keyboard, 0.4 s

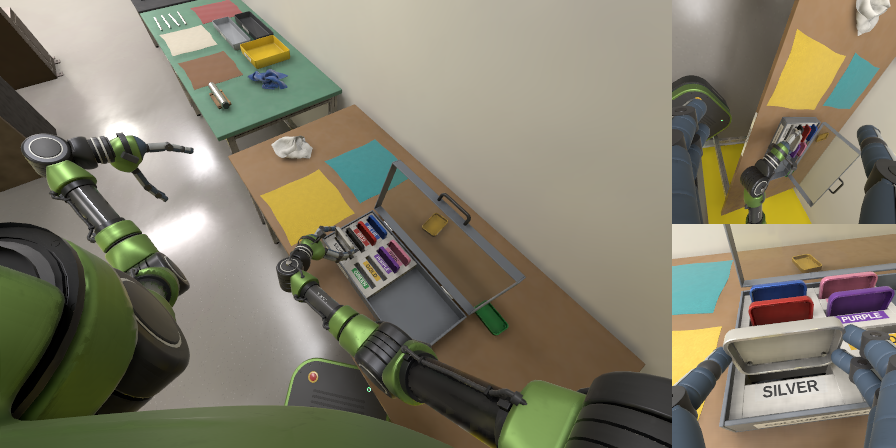R 18 815 441, 79 43 44, 49 -2 -87, 91, tips 0 -55 146, 12 57 147, -12 50 147. L -445 567 518, 50 84 21, 53 -49 69, 126, tips 0 75 145, 12 -74 147, -12 -74 147. Base. Camera 1749, 0 85 53, 100 0 0

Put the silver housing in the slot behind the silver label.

R> f9 j1 x15
